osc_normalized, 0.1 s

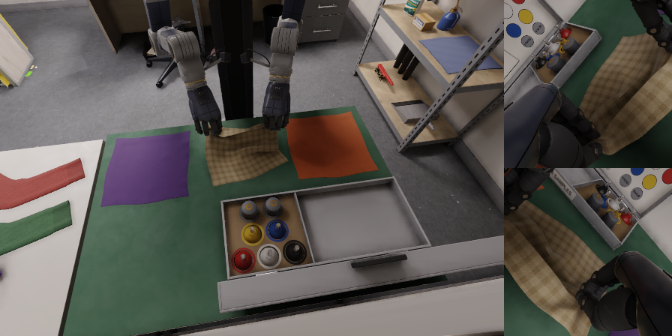R 389 -107 70, 1 -1 -100, 96 28 1, 0, tips 20 52 120, 23 56 127, 8 51 126, -12 47 122, -28 49 109. L 399 62 67, 2 -1 -100, -95 31 -2, 0, tips 15 -31 123, 20 -45 124, 3 -46 125, -12 -47 122, -27 -49 110. Base. Camera 904 -60 638, -53 7 -84, 14 99 -1

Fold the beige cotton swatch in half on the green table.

[-0.001, -0.001, 0.061, 0.000, 0.000, 0.000, 1.00, 0.000, 0.000, 0.000, 0.000, 0.000, 0.000, 0.000, 0.000, 0.000, 0.000, 0.000, 0.000, 0.000, 0.000, 0.000, 0.006, 0.002, 0.056, 0.000, 0.000, 0.000, 0.99, 0.000, 0.000, 0.000, 0.000, 0.000, 0.000, 0.000, 0.000, 0.000, 0.000, 0.000, 0.000, 0.000, 0.000, 0.000, 0.000, 0.000, 0.000]
